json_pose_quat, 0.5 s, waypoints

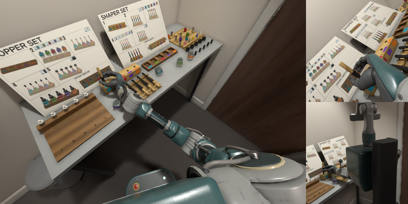R 605 113 89, 48 87 -10, 88 -48 -1, 27, tips 15 26 124, 23 68 125, 6 68 125, -10 41 64, -21 39 59. Base. Camera 121 -19 533, 53 -14 -83, -25 -97 0
{"arm": {"position": [0.605, 0.113, 0.089], "rotation": [0.344, -0.638, -0.375, -0.578], "gripper": 0.027, "thumb": [0.015, 0.026, 0.124], "index": [0.023, 0.068, 0.125], "middle": [0.006, 0.068, 0.125], "ring": [-0.010, 0.041, 0.064], "little": [-0.021, 0.039, 0.059]}, "base": [0.000, 0.000, 0.000]}

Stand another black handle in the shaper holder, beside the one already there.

{"arm": {"position": [0.589, 0.084, 0.093], "rotation": [0.335, -0.609, -0.446, -0.564], "gripper": 0.025, "index": [0.023, 0.067, 0.125], "middle": [0.006, 0.066, 0.125], "ring": [-0.010, 0.040, 0.066]}}
